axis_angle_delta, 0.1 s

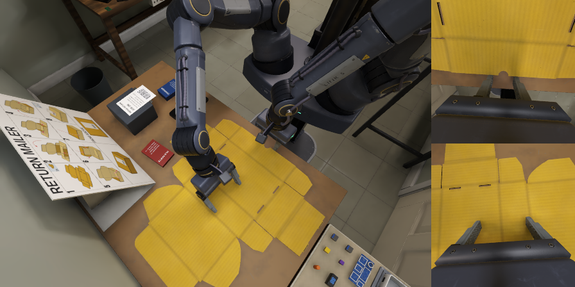R 584 71 18, 0 51 -86, 100 0 0, 100. L 352 64 15, -1 3 -100, -3 -100 -3, 44. Base. Camera 713 165 643, -33 -33 -88, -68 74 -2

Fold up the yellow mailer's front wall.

right position: -0.3 -0.1 -0.8; rotation: -0.99 0.16 0.03 0.5; gripper: 10.0
left position: 0.4 -0.3 0.0; rotation: 0.48 -0.24 0.84 4.1; gripper: 4.4
base: 0.0 0.0 0.0
